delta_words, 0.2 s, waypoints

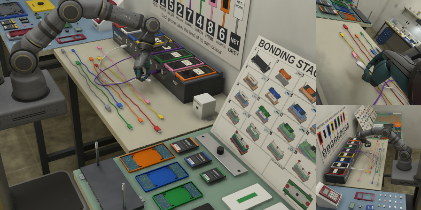R -39 749 1360, 20 98 -9, -63 6 -78, 0, tips 15 31 90, 16 43 91, 5 38 53. Base. Camera 802, 1 54 84, 100 -2 0

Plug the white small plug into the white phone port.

R left 20 up 43 away 45 ccw 9t501510495i502491494m500500500 B500500500
